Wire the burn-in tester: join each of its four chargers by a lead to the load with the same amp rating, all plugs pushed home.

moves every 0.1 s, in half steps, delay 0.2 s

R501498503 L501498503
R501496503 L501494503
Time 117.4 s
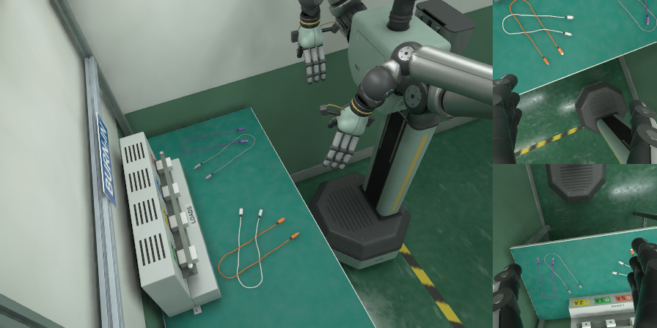C550 R534666494501600501527500404126t500425645i523574647m500574647r477574647e540591573 L544681418465593508510495599126t500576645i523426647m500426647r477426647e636618377

R503488503e498488499 L503486503e498486499
R503474503e498474499 L503474503e498474499
R503462503e498464499 L503464503e498462499
R501454503e500458500 L503454503e499456502
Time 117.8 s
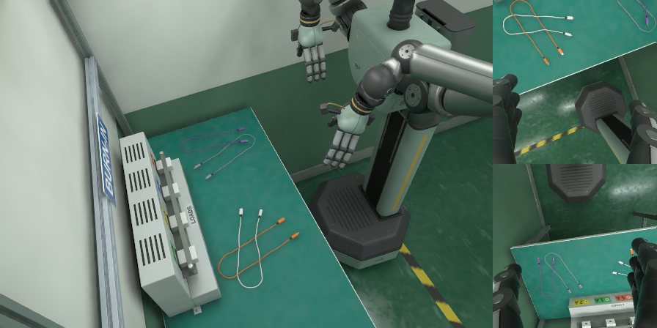C550 R534664494501600501527501404126t500425645i523574647m500574647r477574647e540590573 L544679418465593508510495599126t500576645i523426647m500426647r477426647e636617377

R501446503e504454499 L501444503e501450504
R501446504e504454499 L501446503e499452504
R502454505e503458499 L501454504e497456501
R501462503e498460499 L501460504e498460499
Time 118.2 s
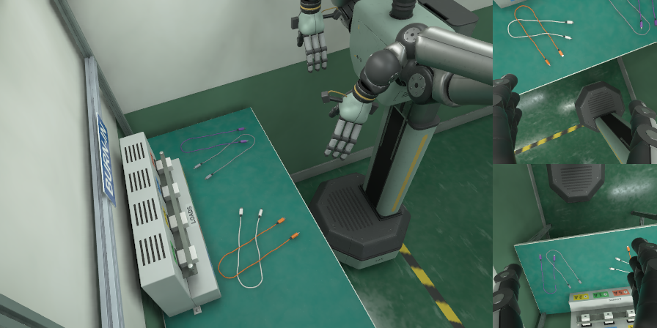C550 R534654494501600501527500404126t500425645i523574647m500574647r477574647e541581573 L544669418465593508510495599126t500576645i523426647m500426647r477426647e637607377

R501462503e498460499 L501460503e498460499
R501458503e498458499 L501458503e498458499
R503456503e498458499 L501456503e498456499
R503454503e500456500 L503454503e499456502
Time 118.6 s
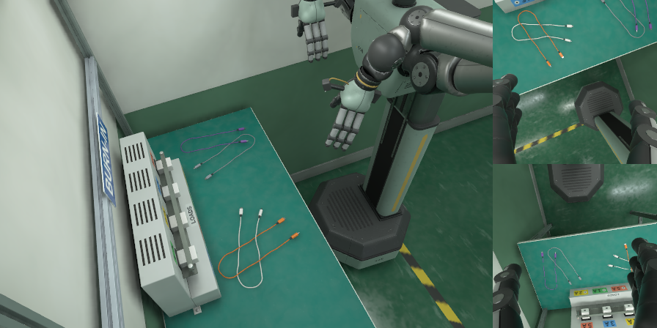C550 R533645494501600501527500404126t500425645i523574647m500574647r477574647e541572573 L544660418465593508510495599126t500576645i523426647m500426647r477426647e637598377

R503456503e500458500 L503454503e500456500
R501458503e498460499 L501458503e498458499
R501460504e498460499 L501458503e498458499
R501458504e500458500 L501458503e498458499
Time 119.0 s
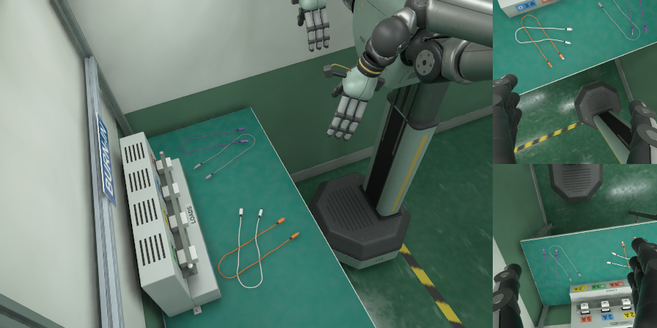C550 R534636494501600501527500404126t500425645i523574647m500574647r477574647e541562573 L544650418465593508510495599126t500576645i523426647m500426647r477426647e637589377

R503458503e498458499 L501458503e498458499
R503460503e496460499 L502460505e496458499
R503468503e492462499 L502468505e495462496
R501482503e494476500 L503480503e497474497
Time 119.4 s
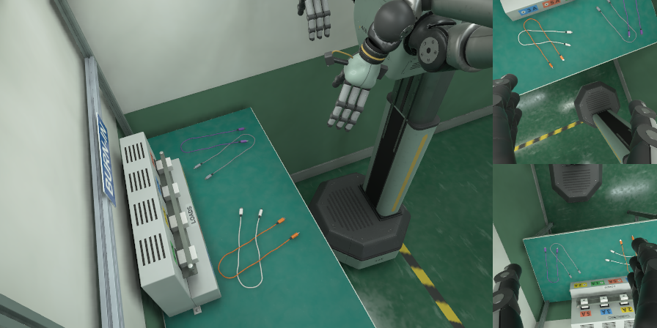C550 R534627494501600501527500404126t500425645i523574647m500574647r477574647e541553573 L544642418465593508510495599126t500576645i523426647m500426647r477426647e637580377

hold
hold
hold
R502496505
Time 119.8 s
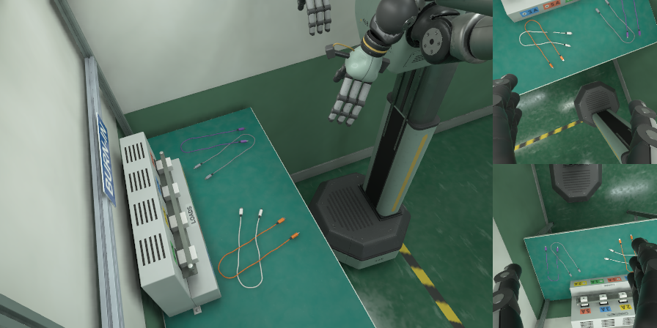C550 R533624494501600501527500404126t500425645i523574647m500574647r477574647e540548573 L544639418465593508510495599126t500576645i523426647m500426647r477426647e636575377

hold
B501501500
B504505501
B509513502
